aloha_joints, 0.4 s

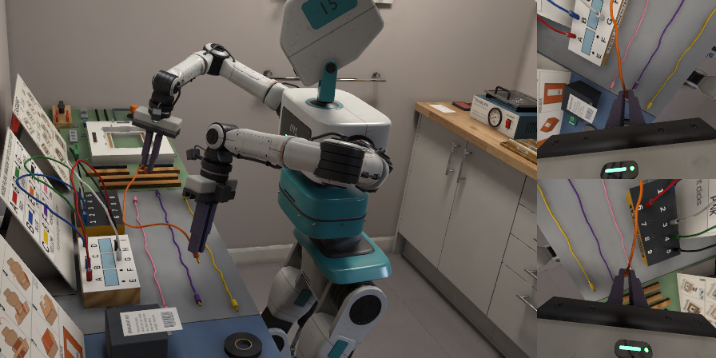R joints 116 48 -110 105 -84 84 -8, 489 -250 138, 17 -8 -98, 87 -45 19, 11. L joints 121 47 -114 115 -85 83 8, 454 232 139, 21 13 -97, -81 -54 -24, 10. Torso joints 353. Base. Camera 768 1420 840, -34 -86 -39, -94 33 10
[2.117, 0.820, -1.984, 2.013, -1.487, 1.443, 0.139, 0.07, 2.030, 0.835, -1.922, 1.832, -1.462, 1.460, -0.145, 0.08, 0.353, 0.000, 0.000, 0.000]

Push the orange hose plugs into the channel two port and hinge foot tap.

[2.034, 0.866, -1.956, 1.879, -1.572, 1.214, 0.213, 0.00, 1.916, 0.757, -1.857, 1.603, -1.455, 1.213, -0.113, 0.00, 0.353, 0.000, 0.000, 0.000]
